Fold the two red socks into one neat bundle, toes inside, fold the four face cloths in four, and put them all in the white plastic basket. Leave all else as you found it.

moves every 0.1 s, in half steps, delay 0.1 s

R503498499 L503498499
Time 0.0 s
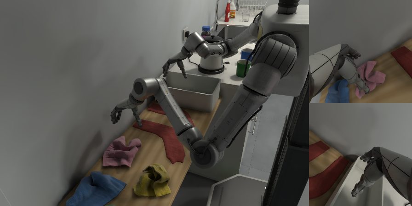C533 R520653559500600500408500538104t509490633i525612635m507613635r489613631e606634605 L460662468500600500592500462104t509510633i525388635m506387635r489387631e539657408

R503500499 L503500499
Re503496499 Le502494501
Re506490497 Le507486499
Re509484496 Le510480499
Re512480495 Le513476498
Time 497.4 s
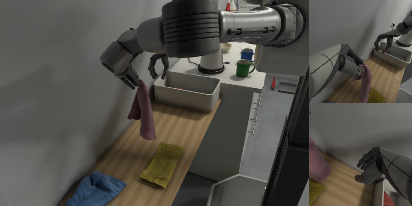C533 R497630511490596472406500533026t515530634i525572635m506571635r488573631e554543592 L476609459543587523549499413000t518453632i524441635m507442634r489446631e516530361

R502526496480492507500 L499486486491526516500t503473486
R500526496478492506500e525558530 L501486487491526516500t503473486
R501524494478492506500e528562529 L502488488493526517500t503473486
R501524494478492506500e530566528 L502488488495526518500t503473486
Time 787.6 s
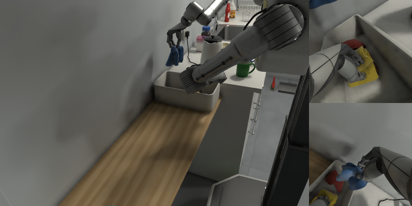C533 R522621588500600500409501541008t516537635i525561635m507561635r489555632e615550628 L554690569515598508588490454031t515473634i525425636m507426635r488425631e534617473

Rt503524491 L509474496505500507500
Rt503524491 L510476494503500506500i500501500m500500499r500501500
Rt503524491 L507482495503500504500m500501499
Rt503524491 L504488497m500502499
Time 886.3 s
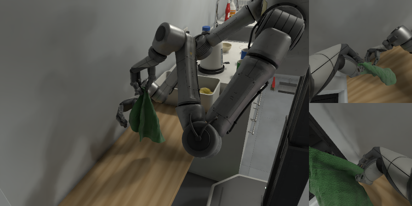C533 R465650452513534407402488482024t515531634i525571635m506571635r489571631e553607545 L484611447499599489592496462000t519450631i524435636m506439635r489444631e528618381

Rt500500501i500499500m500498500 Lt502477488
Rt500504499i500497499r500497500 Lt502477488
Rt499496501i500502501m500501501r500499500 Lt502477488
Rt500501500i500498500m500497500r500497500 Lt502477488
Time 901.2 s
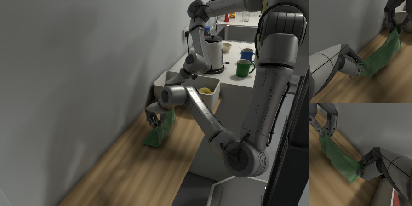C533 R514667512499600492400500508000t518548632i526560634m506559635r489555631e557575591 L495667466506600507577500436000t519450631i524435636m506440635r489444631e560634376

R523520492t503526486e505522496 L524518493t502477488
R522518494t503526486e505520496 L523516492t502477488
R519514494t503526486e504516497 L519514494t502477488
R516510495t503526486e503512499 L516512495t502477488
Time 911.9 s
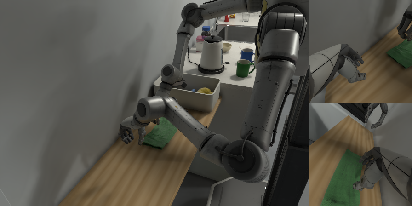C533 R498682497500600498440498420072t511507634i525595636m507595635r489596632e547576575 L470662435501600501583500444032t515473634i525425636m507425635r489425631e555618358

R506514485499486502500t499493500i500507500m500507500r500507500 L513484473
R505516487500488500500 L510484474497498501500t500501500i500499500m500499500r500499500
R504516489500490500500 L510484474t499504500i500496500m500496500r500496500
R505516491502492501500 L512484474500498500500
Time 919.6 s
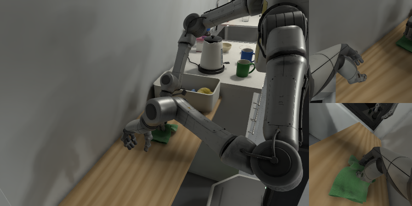C533 R500689492498600496454495411010t517542632i525567635m507568635r488565632e549584573 L476653417500600500586500449040t514477634i525422636m507421635r489421631e565608346

R503464504501500498500t501514495
R504464505t501514494
R504464505t501514494 L504498500500498500500
R505464503t501514494
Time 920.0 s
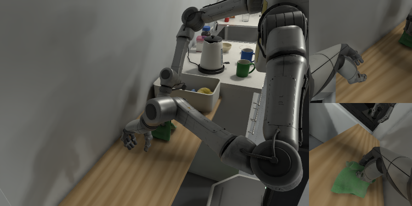C533 R500683493498600496454496411010t517542633i524567635m507568635r488565632e547578574 L476653417500600500586500449040t514477634i525422636m507421635r489421631e565608346

R506466506502500501500t501514495
R505466507t501515495
R505466507501502498500t501515495
R505466507t501515495
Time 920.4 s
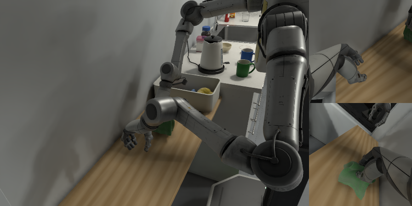C533 R500675494498600497454497411010t517541633i524567635m507568635r488565632e545569576 L477653417500600501586500450040t514477634i525422636m507421635r489421631e565608346

R504466509501502498500t501515495
R506466510500504500500t501515495
R505464512500506500500t501515494
R507466513500506500500t501515494
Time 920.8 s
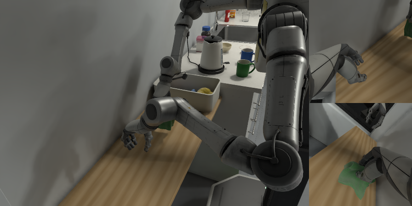C533 R501668495499600497451497413010t517542633i524567635m507568635r488565632e545562578 L477653417500600501586500450040t514477634i525422636m507421635r489421631e565608346

R505468512500506500500t501515494
R506472510501506498500t501515494
R506474510501506498500t501515494 L502498501
R506480510t501515494
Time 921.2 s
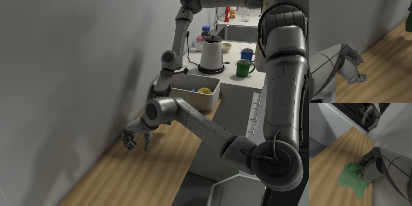C533 R502662498500600498448498415010t517541633i524567635m507568635r488565632e546555579 L477653417500600501586500450040t514477634i525422636m507421635r489421631e565608346

R502486508t501515494
R503494504500502500500t501515494
Rt501515494
Rt501515494
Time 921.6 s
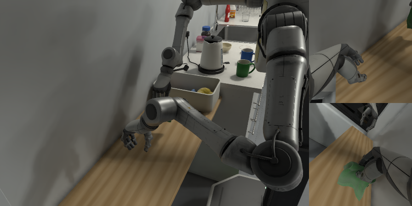C533 R502660499500600498446498416010t517541633i524567635m507568635r488564632e546554580 L477653417500600501586500450040t514477634i525422636m507421635r489421631e565608346

Rt501515494
Rt501515494
Rt501515494
Rt501515494
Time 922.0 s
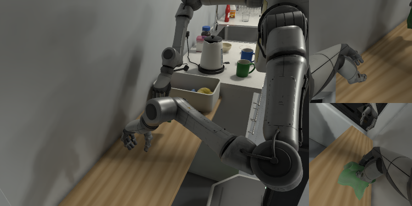C533 R502660499500600498446499416010t517541633i524567635m507568635r488564632e546554580 L477653417500600501586500450040t514477634i525422636m507421635r489421631e565608346

Rt501515494
Rt501515494
Rt501515494
Rt501515494
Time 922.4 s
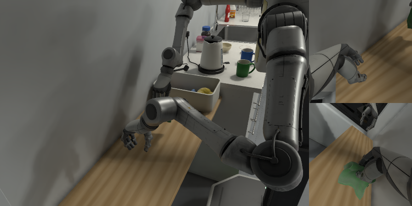C533 R502660499500600498446498416010t517541633i524567635m507567635r488564632e546554580 L477653417500600501586500450040t514477634i525422636m507421635r489421631e565608346

Rt501515494
R505494503t501515494
R507486508501504503500t501515494
R507478516502506501500t501515494
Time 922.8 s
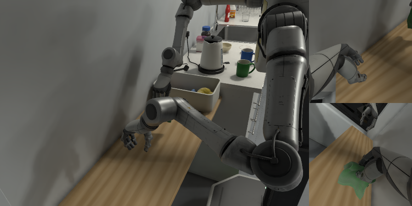C533 R502660499500600498446498416010t517541633i524567635m507567635r488564632e546553581 L476653417500600501586500450040t514477634i525422636m507421635r489421631e565608346

R511470522500510500500t501515495
R511462526500512500500t501515495
R515458531500514500500t501515494
R515458535501516498500t501515494
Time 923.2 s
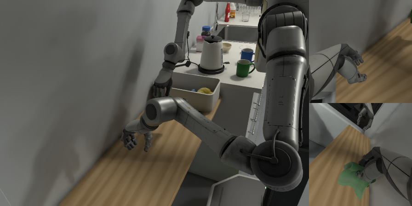C533 R503654503499600499441499419010t517541633i524566635m507567635r488564632e548548584 L477653417500600501586500450040t514477634i525422636m507421635r489421631e565608346

R515460535503518499500t501516494e515454518
R515462535502518501500t501516494e517456519
R516466536500518500500t501516494e519462520
R516470538500518500500t501516494e521468523
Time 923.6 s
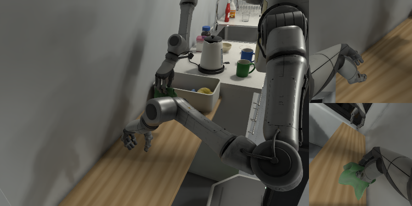C533 R506645511499600500430499428010t517541633i524566635m507567634r488564632e553537590 L477653417500600501586500450040t514477634i525422636m507421635r489421631e565608346

R516476541501518498500t501516494
R518480542501518498500t501516494
R518484542500520500500t501516495m499495499
R516488541500520500500t501516495
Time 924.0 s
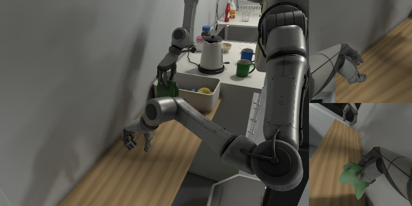C533 R509641519500600500421500438010t517541633i524566635m507567634r488564632e559532596 L477653417500600501586500450040t514477634i525422636m507421635r489421631e565608346

R518490542500520500500t501516494r500497499
R519490545502522501500t501516493i499488496m500494498
R520492547502524501500t501517493
R520492547500524500500t501517494e528488524
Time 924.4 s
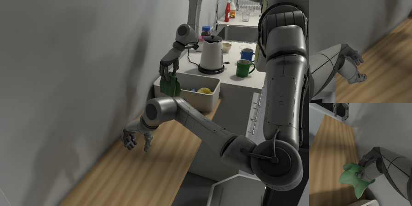C533 R513639528499600500413500451009t517541633i525566635m507566635r488563632e565531602 L477653417500600501586500450040t514477634i525422636m507421635r489421631e565608346

R521492546500522500500t501517494
R520492547500524500500t501517494
R519494549500524500500t501517493e540512536
R520494550500524500500t501517493e545520538
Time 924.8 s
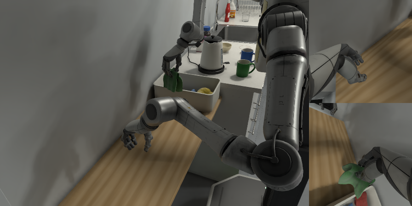C533 R516637538500600500406500467009t517541634i525565635m507566635r488563631e572531608 L477653417500600501586500450040t514477634i525422636m507421635r489421631e565608346

R520494550500524500500t501517493r500498500e546522537
R521496548500524500500t501517494e543518533
R520498547500524500500t501517494
R518498546502524501500t501517494
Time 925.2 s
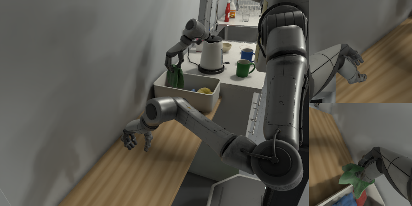C533 R520637547500600500402500481009t517541633i525565635m507566635r488563632e580534614 L477653417500600501586500450040t514477634i525422636m507421635r489421631e565608346

R518500546502524501500t501517493
R520504547500526500500t501517493
R520508550500526500500t501517493
R519510552500526500500t501517494e526508512
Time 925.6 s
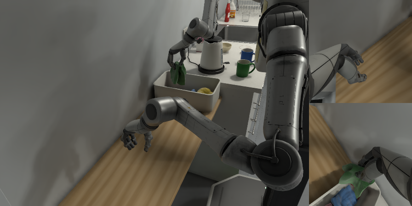C533 R524637558500600500400500501009t517541633i525565635m507566635r488562632e590536619 L477653417500600501586500450040t514477634i525422636m507421635r489421631e565608346

R519514552500526500500t501517494e524510511
R519518549501526498500t501517494e530526516
R517520548503524499500t501517493e533536518
R517524544502522501500t502517493e525528513
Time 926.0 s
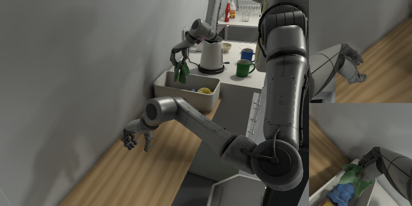C533 R527641568500600500402500520009t517540634i525565635m507566635r488562632e596541623 L477653417500600501586500450040t514477634i525422636m507421635r489421631e565608346

R516524536500520500500t502517493
R514528528500518500500t501517494
R510532524500514500500t501517494
R510538519502512501500t501517494
